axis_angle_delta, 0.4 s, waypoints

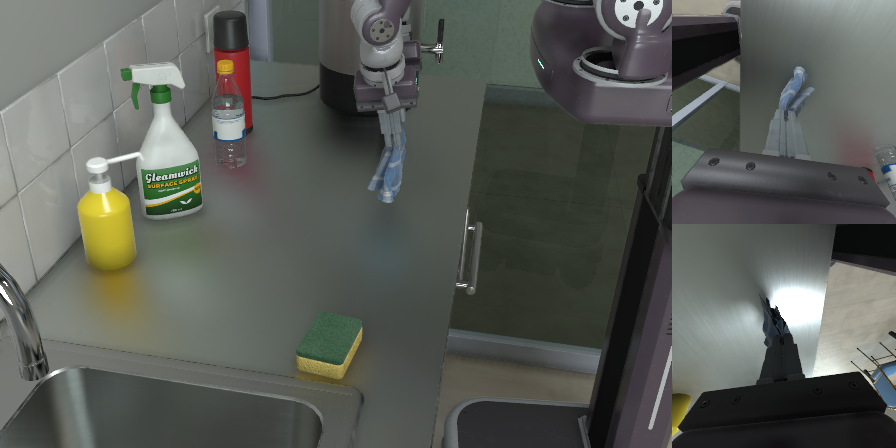R 376 17 154, -14 26 -96, -99 3 15, 3. L 382 92 148, -15 -26 -95, 99 -3 -15, 4. Camera 373 1332 709, 7 -86 -51, -100 -9 1

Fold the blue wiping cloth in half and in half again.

right position: 10.1 -0.6 -0.6; rotation: -0.03 -1.00 0.01 12.5; gripper: 0.6
left position: 10.0 -0.8 -0.4; rotation: -0.04 -1.00 0.00 12.7; gripper: 0.6
